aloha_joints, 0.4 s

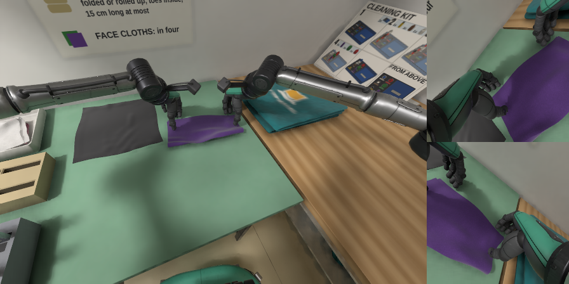R joints 88 50 -82 97 61 -60 42, 605 -167 821, -7 4 -100, 98 19 -6, 50, tips 14 14 125, 21 79 125, 4 80 125, -13 80 122, -28 82 109. L joints 100 28 -98 88 61 -59 58, 613 23 819, -7 -2 -100, -97 22 6, 50, tips 15 -14 125, 21 -79 125, 4 -80 126, -13 -80 122, -27 -82 109. Torso joints 177. Base. Head -10 38. Camera 175 -15 1215, 63 -14 -77, -17 -98 4
[1.739, 0.488, -1.706, 1.537, 1.064, -1.025, 1.019, 0.52, 0.015, -0.014, 0.125, 0.021, -0.079, 0.125, 0.004, -0.080, 0.126, -0.013, -0.080, 0.122, -0.027, -0.082, 0.109, 1.531, 0.879, -1.437, 1.701, 1.067, -1.042, 0.740, 0.52, 0.014, 0.014, 0.125, 0.021, 0.079, 0.125, 0.004, 0.080, 0.125, -0.013, 0.080, 0.122, -0.028, 0.082, 0.109, 0.177, 0.000, 0.000, 0.000, -0.174, 0.665]

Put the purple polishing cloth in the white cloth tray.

[1.733, 0.492, -1.708, 1.546, 1.053, -1.024, 1.029, 0.36, 0.016, -0.028, 0.123, 0.021, -0.073, 0.125, 0.004, -0.076, 0.125, -0.013, -0.077, 0.122, -0.027, -0.078, 0.109, 1.523, 0.884, -1.439, 1.707, 1.063, -1.037, 0.743, 0.46, 0.015, 0.019, 0.125, 0.021, 0.077, 0.125, 0.004, 0.078, 0.125, -0.013, 0.076, 0.122, -0.028, 0.079, 0.109, 0.177, 0.000, 0.000, 0.000, -0.176, 0.665]
